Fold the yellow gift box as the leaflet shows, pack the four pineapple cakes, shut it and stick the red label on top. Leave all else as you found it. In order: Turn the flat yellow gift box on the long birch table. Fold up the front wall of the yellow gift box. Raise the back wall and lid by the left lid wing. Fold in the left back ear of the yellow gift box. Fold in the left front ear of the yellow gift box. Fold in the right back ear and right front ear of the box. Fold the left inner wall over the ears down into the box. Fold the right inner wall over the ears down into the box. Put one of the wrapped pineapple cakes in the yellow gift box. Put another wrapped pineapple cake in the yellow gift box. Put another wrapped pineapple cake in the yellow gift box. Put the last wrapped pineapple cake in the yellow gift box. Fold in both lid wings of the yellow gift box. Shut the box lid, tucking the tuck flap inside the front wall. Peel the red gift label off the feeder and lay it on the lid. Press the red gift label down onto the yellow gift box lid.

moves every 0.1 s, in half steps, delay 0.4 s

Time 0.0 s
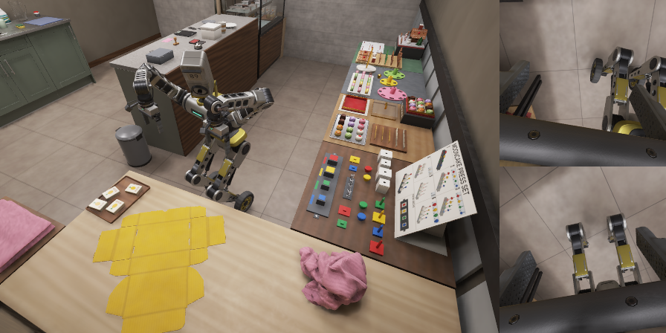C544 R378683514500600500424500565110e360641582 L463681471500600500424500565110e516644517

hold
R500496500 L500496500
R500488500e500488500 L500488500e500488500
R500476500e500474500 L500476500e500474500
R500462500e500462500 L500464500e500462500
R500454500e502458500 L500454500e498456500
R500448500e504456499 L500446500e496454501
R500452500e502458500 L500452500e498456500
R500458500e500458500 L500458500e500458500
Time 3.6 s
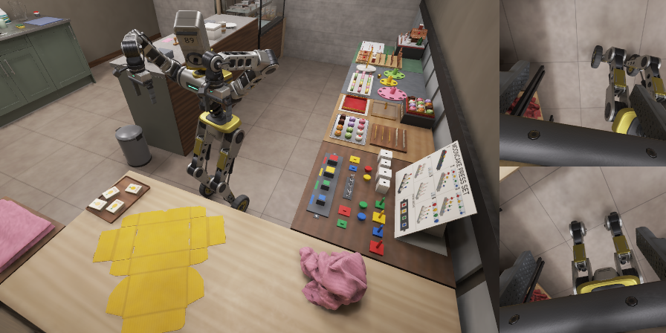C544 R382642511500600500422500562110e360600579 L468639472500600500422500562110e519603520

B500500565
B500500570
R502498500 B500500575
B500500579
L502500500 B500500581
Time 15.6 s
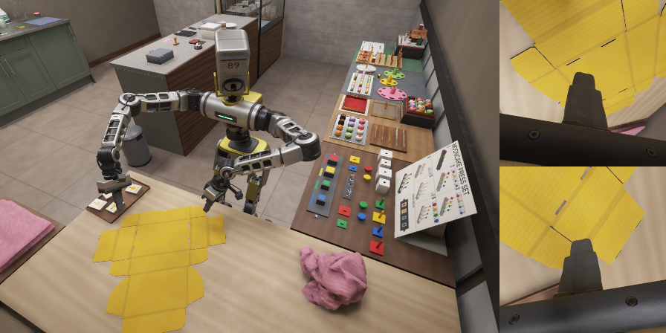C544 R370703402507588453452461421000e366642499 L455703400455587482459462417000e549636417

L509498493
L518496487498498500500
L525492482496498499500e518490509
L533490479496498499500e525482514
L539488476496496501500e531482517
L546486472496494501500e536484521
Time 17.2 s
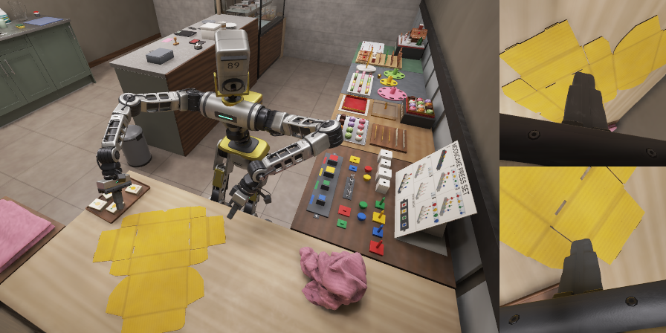C544 R370703402507588453452461421000e366642499 L482696386452583472470455416000e572631431

L527502506501496522500e542554536
L519506505503496522500e535560531
L513512506507496517500e526570522
Re500500500 L507520507508496515500e517574516
L503528506510496511500e508576511
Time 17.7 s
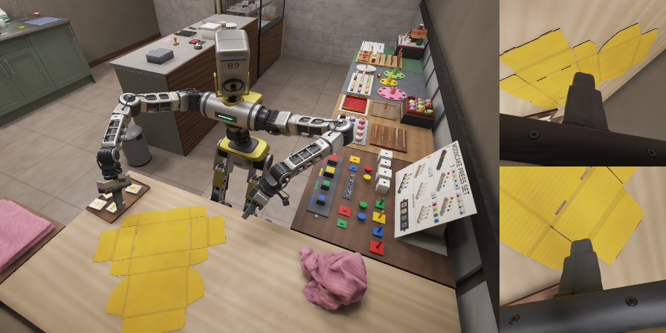C544 R370703402507588453452461421000e366642499 L495693385439573469483450415000e586639442

L493532505511498504500e498580500
L485536506514498500500e486578490
L473534506514502498500e476570479
L463534510514504496500e467566473
L453530511511506494500e458562468
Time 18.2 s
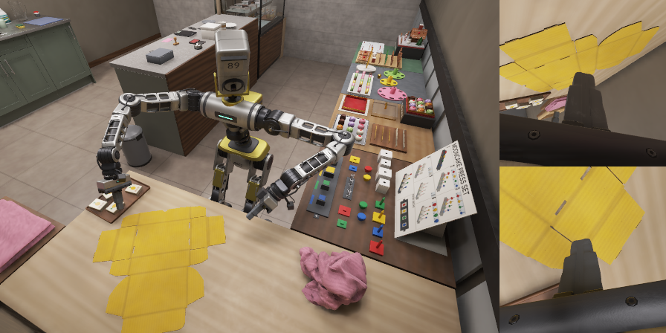C544 R370703402507588453452461421000e366642499 L498697387430564470494453412000e593658448

L445524513509508493500e452554463
L439518514507510491500e445544458
L437512514504512487500e442532455
L438506516502512486500e440522455
L440500516498512486500e439514457
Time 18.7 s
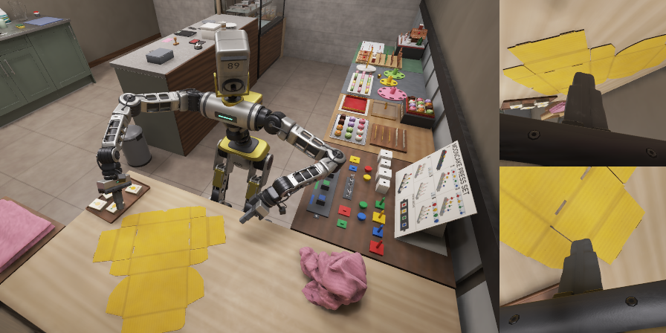C544 R370703402507588453452461421000e366642499 L490706389431569480491464407000e586677442

L442496515496510486500e439508459
L446492515494510485500e441500461
L451490512492510485500e441492463
L457488509492508485500e448488468
L463488508492506485500e451488471
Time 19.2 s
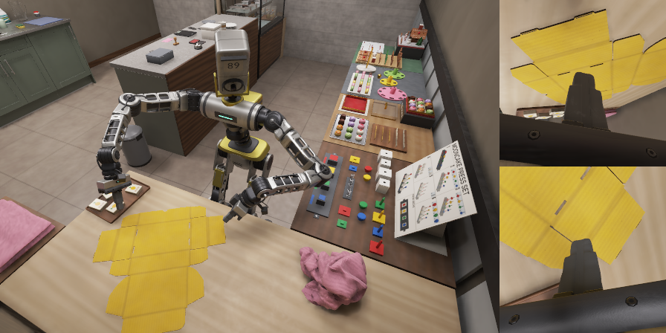C544 R370703402507588453452461421000e366642499 L473709393437577489477468408000e570685431

L469488507490506487500e456486477
L473488506490506489500e465486481
L479488505493504491500e469486485
L482490503493502493500e476488488
L488492502493502495500
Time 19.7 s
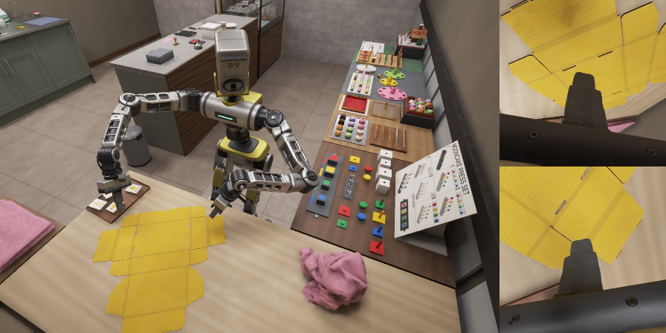C544 R370703402507588453452461421000e366642499 L461706396448584488465466412000e555683422

L492496501
L496496501500500498500
L500500500500500498500
hold
hold
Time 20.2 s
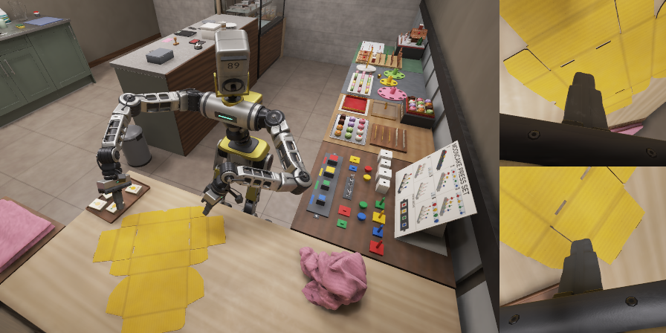C544 R370704402507588453452461421000e366642499 L455704397454587483460463416000e547680418

L500500500
R501510494 L493510497
R503530483 L483530495
R505554471 L470554491
R504574459 L459574486
R505586455 L455584483
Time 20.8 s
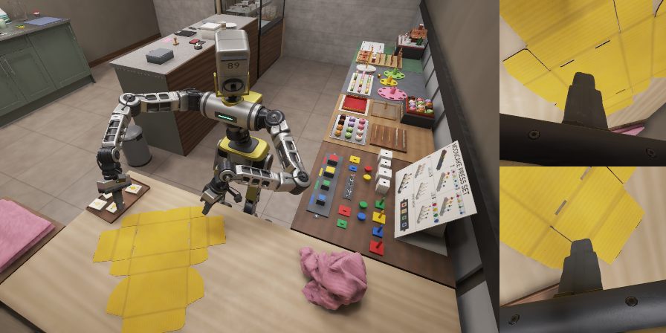C544 R370703402507588453452461421000e366642499 L455703397455588483459463417000e546680417

R506592459 L459592484
R504578471 L472578490e479526509
R502552488 L487552496
R499528496498500502500 L498530498
R498518500 L500520500
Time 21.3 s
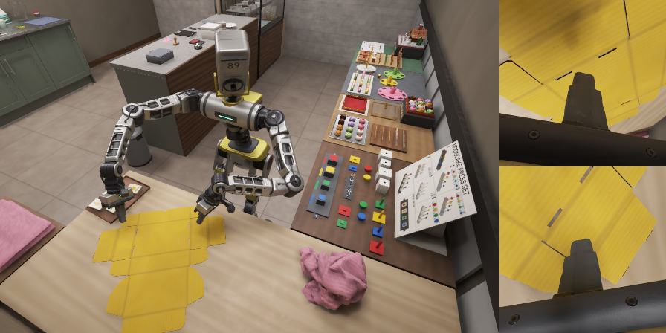C544 R371719394507588453453461421000e371653490 L446718394455588483459463417000e540686418

R510516500 L512518496
R528516500e503492495 L531516489
R554514508e500480498 L556516483
R579514524e493468505 L576516480
R586516543e488460514 L583516485
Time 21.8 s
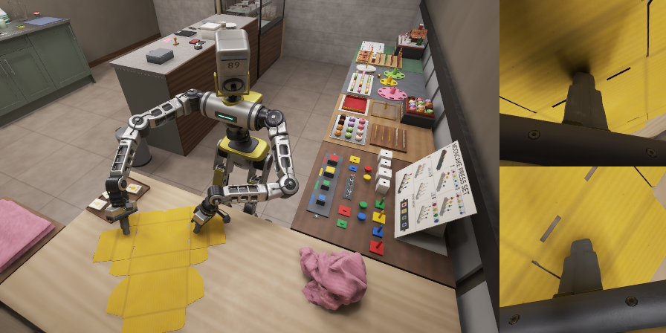C544 R371731390506587452453460421000e375661485 L443731393455587482459462417000e537691420

R575518561e483462521 L570516495
R565518575e476474530 L555516501
R558516582506500497500e468488543 L546516509
R554516585e468500543 L540516512
R550516587e472502541 L533516517
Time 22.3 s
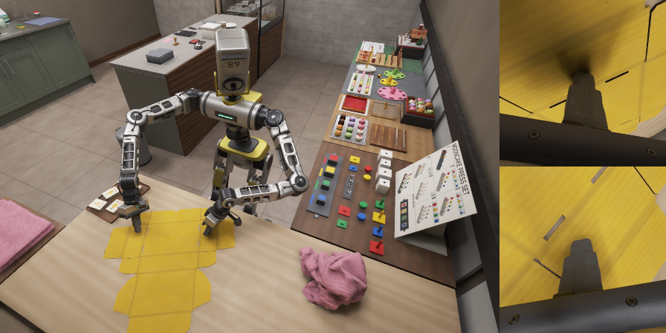C544 R384731394505587451453459422000e373654486 L455731390454587482459461417000e549689422

R546516588e476502538 L527516520
R545516590e478500538 L524516521
R543516590 L518516523
R541516591 L514516524
R535514581 L512516522
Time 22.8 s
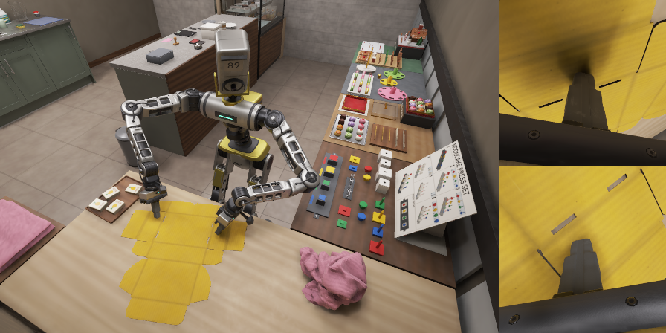C544 R399731413505587451453459422000e366649497 L466731392454587482459461417000e559687425

R528514564 L509516519
R519504544 L506504515
R510484527 L506482511
R515458530504500499540e500468514 L483472509512496500500
R535438555500500500540e494462527 L445480513527492506500
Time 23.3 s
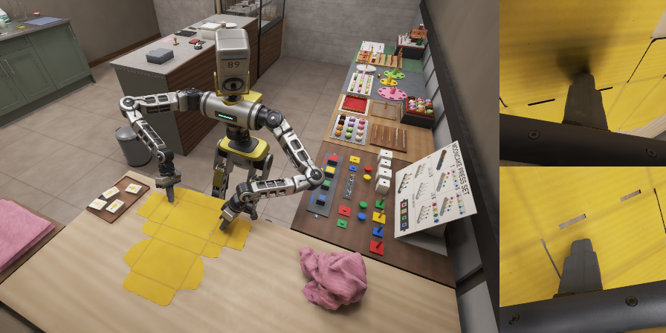C544 R409731434506587451453459422000e361650507 L470731397454587482459461417000e564686428

R560446571499500506540e506472499 L418494521540490508500
R581462564497502517526 L411500524544488509500
R592484542494502527500e559502377 L418502521542488510500
R592504518491502532500e597522343 L428502518538488508500
R589516502489504532500 L432500517533490507500
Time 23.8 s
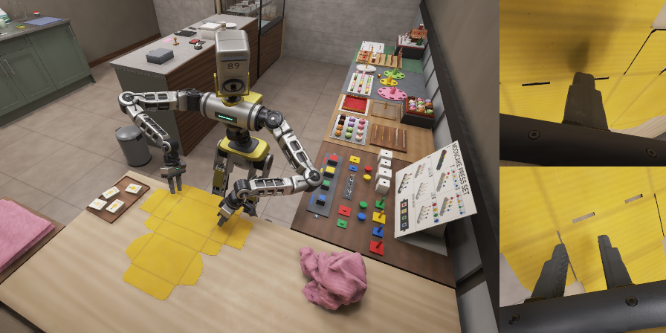C544 R415723445506588452453460421040e359646512 L465727400454588489462469413000e560687425

R579514498490504528500 L428502518535490507500
R562512498492502524500 L422504520538488508500
R536508500494500515500 L442510515527490506500
L475520506
L498524500
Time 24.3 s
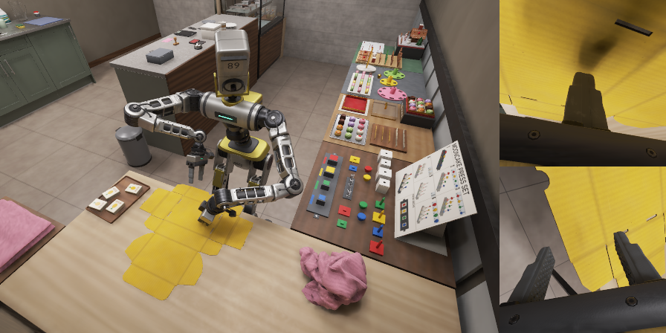C544 R435719454487584448461447425066e378647482 L446727405448584514472498404000e540693422

L502520500500500502500
L502518500500500500500
hold
R500502498
hold
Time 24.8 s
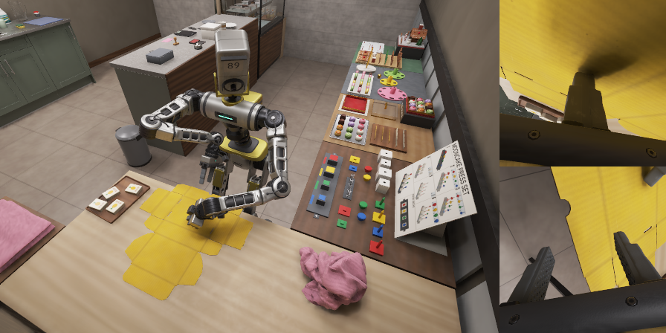C544 R446721454475578443468438428066e394651470 L433730409442577528478519404000e529696423

hold
hold
hold
R497502496
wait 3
R494512487492500503500 L502522500
R488524474485500506500 L502524500
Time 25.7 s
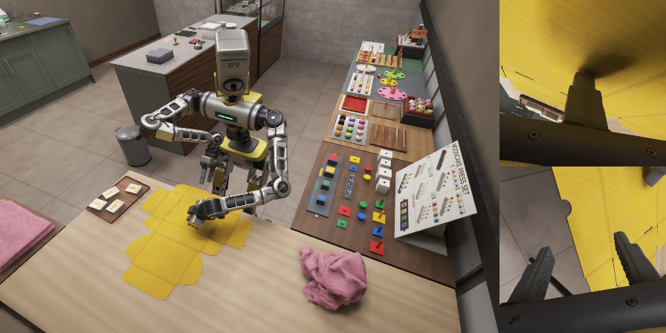C544 R446721454475578443468438428066e394651470 L433730409441576528478519404000e530697423

R484538460485498506500
R480542453489498506500
R482538460
R487522472498500500500e496500501
R491496483
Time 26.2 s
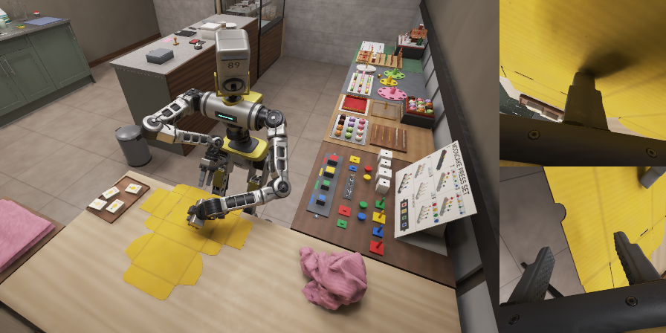C544 R445724451473575439470433432066e395653470 L433730409441576528478519404000e530697423

R496472488
R494460489
R491456481502500500500
R487456470512500496500 L502526500
R484460460523500490500
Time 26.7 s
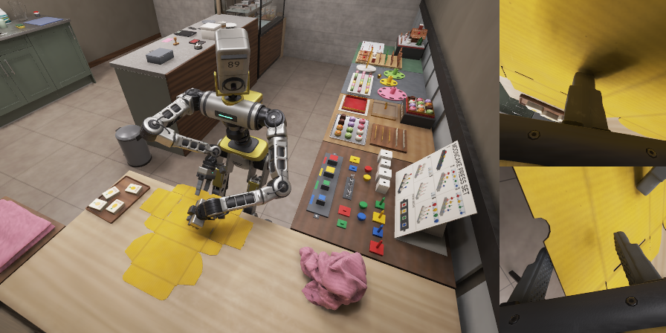C544 R441729443472570435472429435066e395655470 L433730409441576528478519404000e530696423

R480466453530502487500
R478474451532502485500
R480482449530500485500
R477490445528500485500
R477498445524500486500
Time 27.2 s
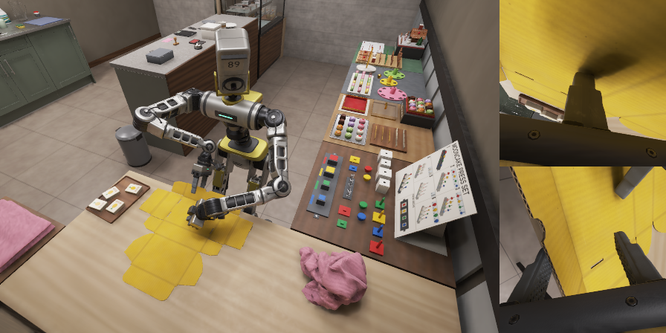C544 R439719437475579445469439427067e388645474 L432730408441575528478518404000e530696423

R477506447520500489500
R481512454517500491500
R486514466513500494500
R491512479
R497508494502500500463
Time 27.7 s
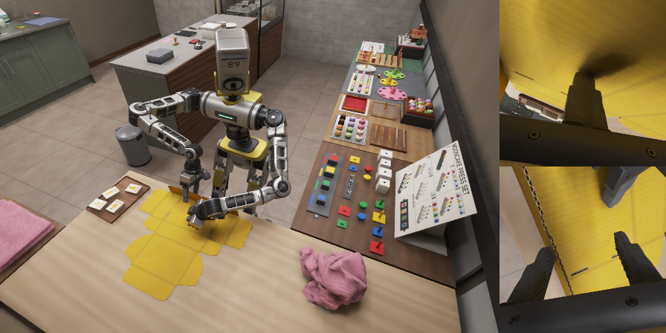C544 R434717427485593467463463415067e383643479 L432730408441575528478518404000e530696423

R510518527e498500502
R526532559e495500505
R533542578e496506503
R530542574 Le502498500
R520526547
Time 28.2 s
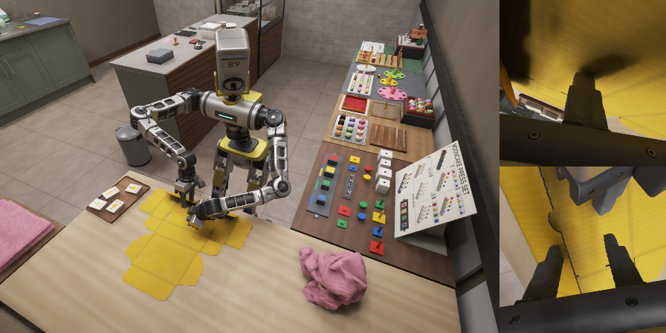C544 R431719420490597477462474411046e384646478 L432730408441575528478518404000e530696423

R507510517
hold
R500502498500500500470
R500500498
hold
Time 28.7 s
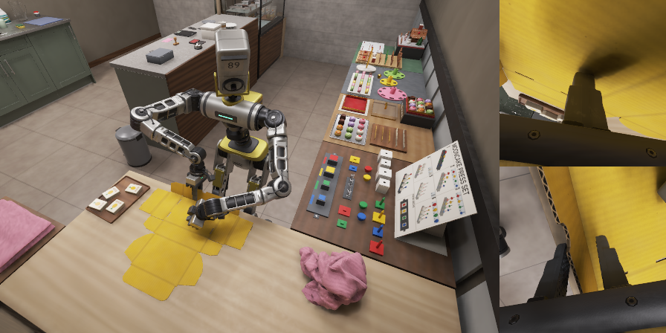C544 R438727437489596476462474411030e383647478 L432730408441575528478518404000e530696423

hold
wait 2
L515498490503498495500
L526466476506496497500
L544424457510492498500
R500500502 L553394449516488501540
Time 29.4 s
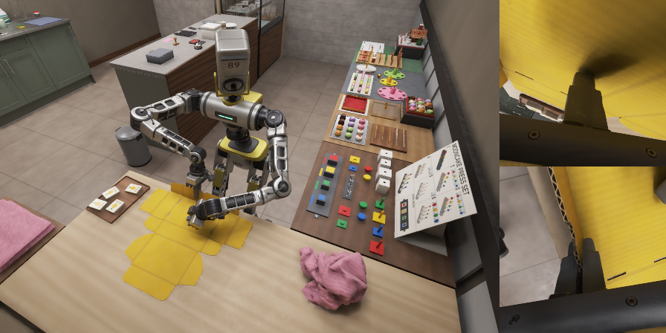C544 R438727436489596475462472412002e383647478 L432730408441575528478519404000e530696423

R503480508 L571402436529480504540
R506454515 L590426427539474504540
R510426525 L603448421549468504540
R513408532 L605462419554464508540
R519404542 L602486417560460509517
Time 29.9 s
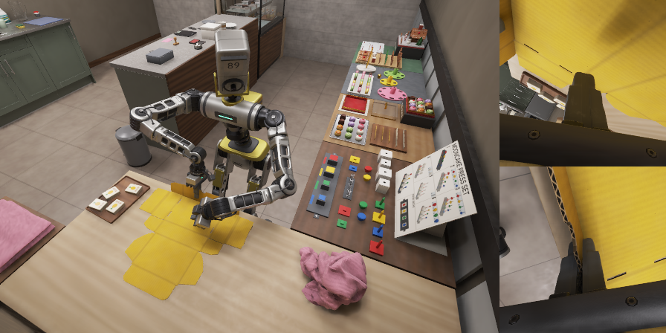C544 R438727437489596476462474411002e383647478 L442714399439572532485529405012e534690420

R519412546e501446520 L590514419564458508500
R516434540500502500500e503452518 L549564440560460507500
R513456530 L501602467549466504500
R507478517 L448586504529480502500
R503498506 L416540530510492500500
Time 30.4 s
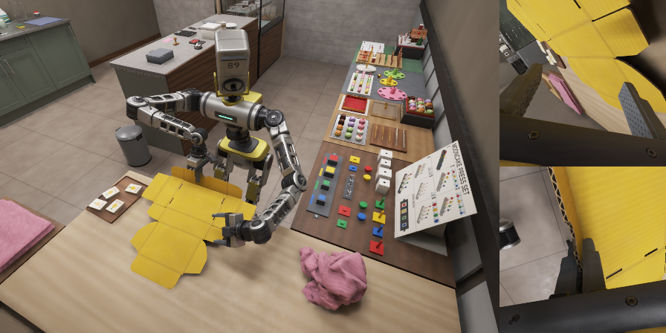C544 R442705445489596476462473411002e382636482 L469704378423550540509571430084e544685419

R500520502 L407510541e485524508
R500544500 L419506537
R500568498 L451504522
R500586500
R500592500
